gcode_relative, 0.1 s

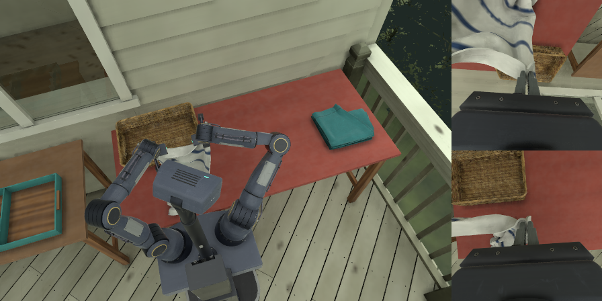R 444 -124 1187, 46 1 -89, 1 -100 0, 4. L 439 107 1188, 47 1 -88, -1 100 0, 4. Base. Camera -389 -88 2403, 52 -8 -85, -26 -96 -7

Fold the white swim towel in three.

T1 G91 G1 X0.6 Y-0.1 Z4.6 A0.1 B-0.7 C-0.1 S0.0
T2 G91 G1 X0.3 Y0.3 Z4.6 A-0.1 B-0.5 C-0.1 S0.0
